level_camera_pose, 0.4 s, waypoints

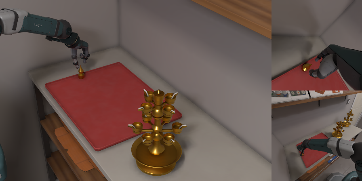R -239 848 1507, 0 100 -1, 54 1 84, 22, tips 15 21 124, 15 72 125, 6 43 75. Base. Camera 930, 0 55 83, 100 0 0
R440712627500600499554501584022t500500500i500500500m500500500 B500500500

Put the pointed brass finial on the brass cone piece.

R439714628500600500553500585021t500499500
